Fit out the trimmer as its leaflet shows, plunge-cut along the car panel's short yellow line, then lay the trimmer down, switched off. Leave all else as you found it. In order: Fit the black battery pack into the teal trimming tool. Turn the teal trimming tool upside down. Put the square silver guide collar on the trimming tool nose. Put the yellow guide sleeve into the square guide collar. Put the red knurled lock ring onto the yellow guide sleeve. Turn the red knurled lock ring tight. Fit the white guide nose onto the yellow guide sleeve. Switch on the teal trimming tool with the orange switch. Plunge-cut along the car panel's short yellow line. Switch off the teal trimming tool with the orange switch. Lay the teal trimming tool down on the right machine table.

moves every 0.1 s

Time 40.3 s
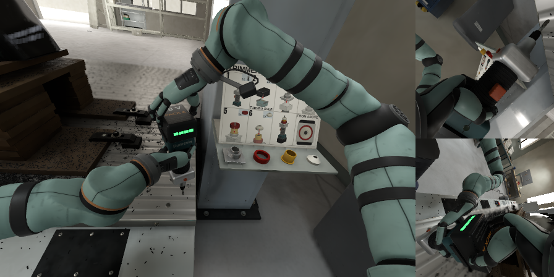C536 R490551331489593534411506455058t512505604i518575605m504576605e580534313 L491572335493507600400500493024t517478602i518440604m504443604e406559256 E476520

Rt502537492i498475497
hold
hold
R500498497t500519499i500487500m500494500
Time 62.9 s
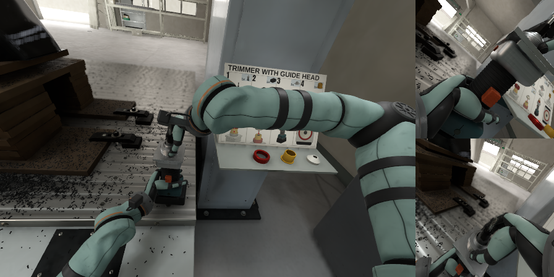C536 R487571331466594493474498597040t513512604i518565605m503565605e583533313 L494601334592500539539499408021t511489607i521452599m504459599e435623231 E476520

R500510499
R499511499
hold
L500497499
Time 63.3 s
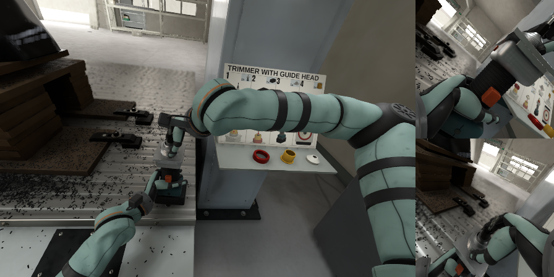C536 R487572332465593493474497597040t514513604i518565605m504565604e583534313 L494601335592500539539499408021t511489607i521452599m504458599e434623231 E476520

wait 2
R499506498
R499503498
R499499498
R500495497
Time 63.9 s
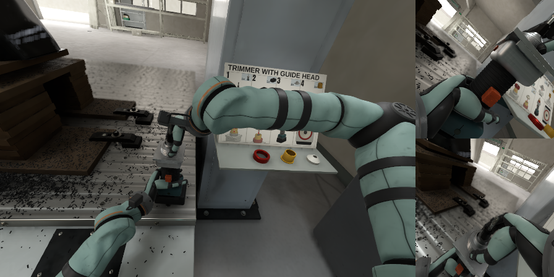C536 R487571331466594493474498597040t513513604i518565605m503565605e583533313 L494601334592500539539499408021t511489607i521452599m504459599e435623231 E476520

R500494497
hold
R500495498 L501497498501500500500
hold
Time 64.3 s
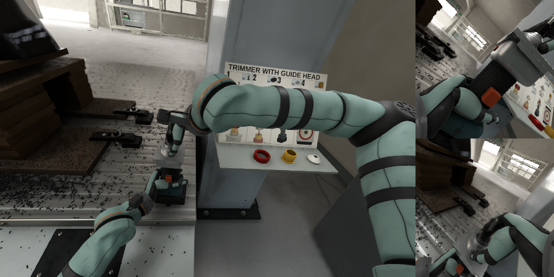C536 R487571331466594492474499597040t512513604i518565605m503565605e583533312 L494601334592500540540499408021t511489607i521452599m504459599e436624230 E476520

R500495498
hold
R500496498t503527493i499483496m501490497
R500499498t501509499i500494499m500497499
R500501498t500499500i500501500m500501500
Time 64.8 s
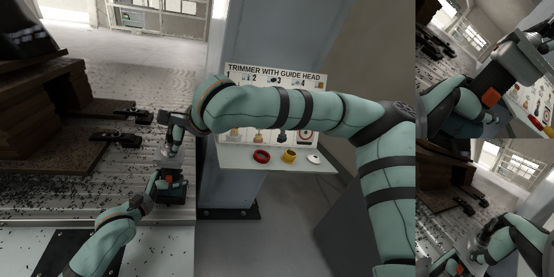C536 R487571330466594493474498597041t512512604i517565605m503565605e583533312 L494601334592500540540499408021t511489607i521452599m504458599e436624230 E476520

Rt500499500i500502500m500502500
Rt500499500i500502500m500502500
Rt500499500i500502500m500503500 L499498499
R500497499t500495499i500505500m500506500
R502492499t501491499i500511500m500513500e501496497
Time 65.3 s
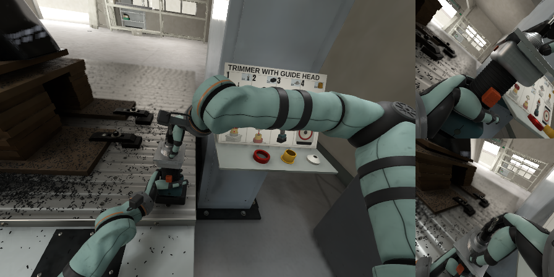C536 R487571331466594492474499597048t512508604i518569605m503569605e583533312 L494601334592500540540499408021t511489607i521452599m504458599e436624230 E476520

R506487499t501491500
R514483501t501495500i500506500m501505500
R523481504500501500500i500501500
R535484508500502500500t500501500
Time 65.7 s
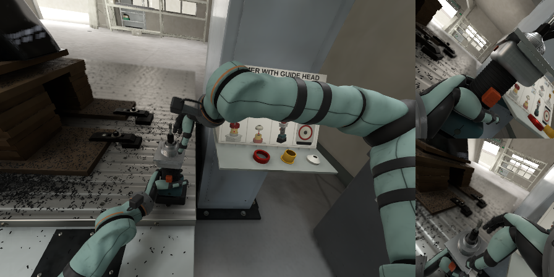C536 R493565332466594492475499597065t513501604i518578605m503578605e589530309 L494601334592500540540499408021t511489607i521452599m504458599e436624230 E476520

R545488511500502500500m500499500
R553492513500502500500
R558495515500503500500
R559498516500503500500
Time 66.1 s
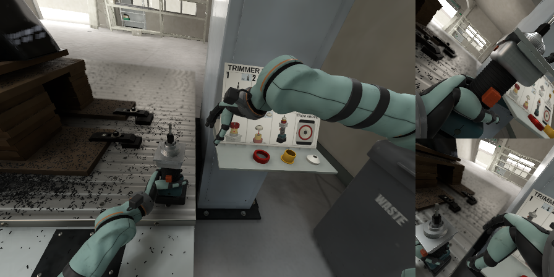C536 R512562338465593493477498597064t513501604i518578605m504578605e608531297 L494601334592500540540499408021t511489607i521452599m504458599e435623230 E476520

R559500516499503500500
R558503516499504500500
R558506516500504500500
R559508516500503499500
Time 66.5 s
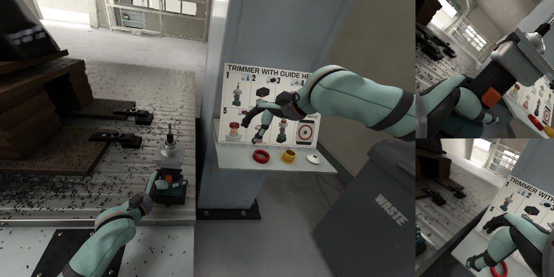C536 R542564347463593495483499599064t513501604i518578605m504578605e621532281 L494601334592500540540499408021t511489607i521452599m504458599e435623230 E476520

R558509515500503499500
R558511515500503500500
R558512515500503500500e507503485
R557514515499503500500
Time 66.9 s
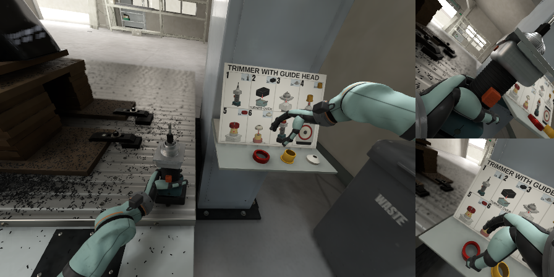C536 R568569355463593496487499599064t513501604i518578605m503578605e626532270 L494601334592500540540499408021t511489607i521452599m504458599e435624231 E476520

R555516515500503500500
R549516513500503499500
R541514511500503499500
R529510507
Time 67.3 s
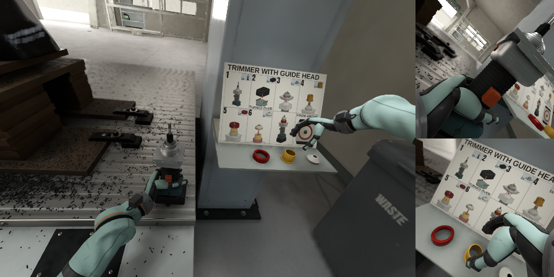C536 R588576361462592496491500600064t513501604i518578605m503578605e627533268 L493601334592500540540499408021t511489607i521452599m504458599e435623230 E476520

R518505504
R508501501501501499500
hold
hold
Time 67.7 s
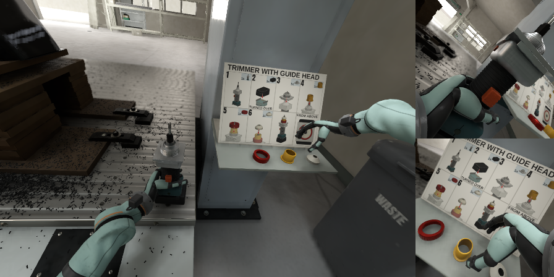C536 R595579363463593498493500600064t513501604i518578605m503578605e627533269 L493601334592500540540499408021t511489607i521452599m504458599e435623230 E476520

hold
hold
R498502498t500504500i500497500m500497500
R495508498t500506500m500499500
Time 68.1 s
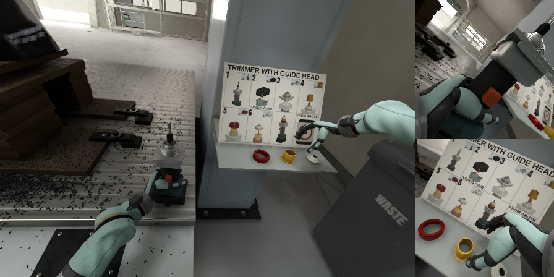C536 R595580363463593498493500600063t513502604i518577605m504577605e627533269 L494601334592500540540499408021t511489607i521452599m504458599e435623230 E476520

R492516498t501517500i500490500m500495500
R490521498t500502500i500499500m500499500
R489521498i500499500m500497500
R490519498
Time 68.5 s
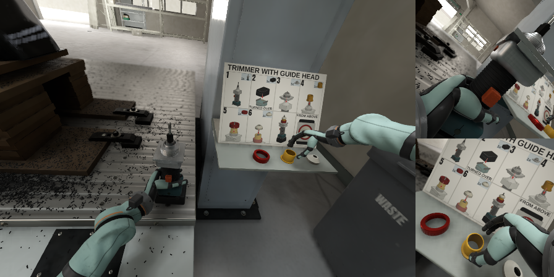C536 R591589363463593498493500600051t513509604i518572605m504574605e626533270 L494601334592500540540499408021t511489607i521452599m504458599e435623230 E476520

R493515498500500500500
R495510498
R496505498
R497501499
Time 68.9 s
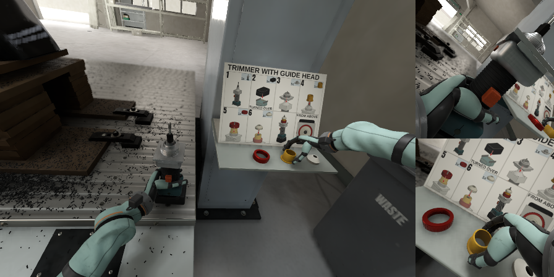C536 R589595363463593497493500600054t513506604i518573605m504573605e626534272 L494601334592500540540499408021t511489607i521452599m504458599e435623230 E476520

hold
R499498498
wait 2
Rt500504500i500497500m500497500
Rt500506500i500495500m500495500
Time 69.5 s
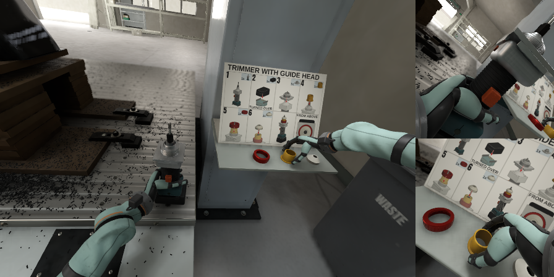C536 R588595363463593497493500600053t513507604i518572605m504572605e626534272 L494601334592500540540499408021t511489607i521452599m504458599e435623230 E476520

Ri500495500m500495500
Rt500505500i500495500m500495500
Rt500504500i500495500m500495500
Rt500504500i500495500m500495500
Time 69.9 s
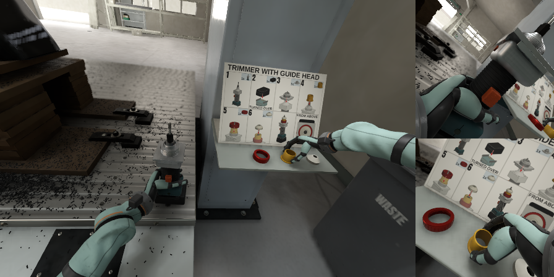C536 R588595363463593497493500600039t513514604i518565605m504565605e626534272 L494601334592500540540499408021t511489607i521452599m504458599e435623230 E476520

Rt500504500i500495500m500495500
Rt500504500i500495500m500495500
Rt500499500i500499500m499500500
Rt501509499i500494499m500498499
Rt501520496i500488497m500495498
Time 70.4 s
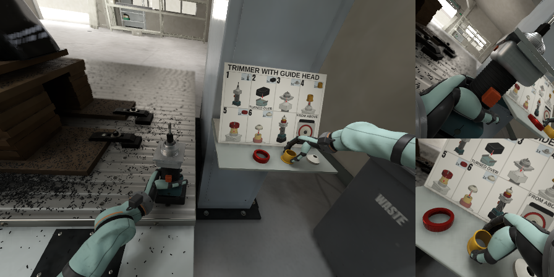C536 R588595363463593497493500600035t513515604i518562605m503563605e626534272 L494601334592500540540499408021t511489607i521452599m504458599e435623230 E476520

Rt502528492i499483495m501491497
hold
Rt502526492i499482495m500490497
hold
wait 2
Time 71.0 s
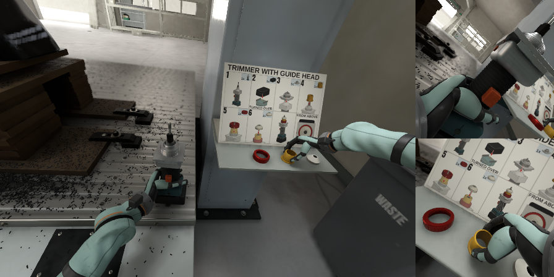C536 R588595363463593497493500600032t513517604i518561605m503562605e626534272 L494601334592500540540499408021t511489607i521452599m504458599e435623230 E476520

R499495499
R498489498
R494480497
R489471495500499500500
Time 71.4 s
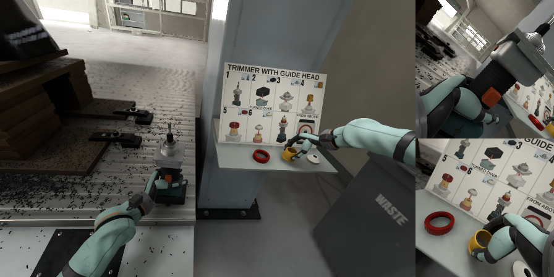C536 R588592363463593497493500600032t513517604i518561605m503562605e626533271 L494601334592500540540499408021t511489607i521452599m504458599e435623230 E476520

R481462493
R474456491500499500500
R466454489500498500500
R460456487500498500500
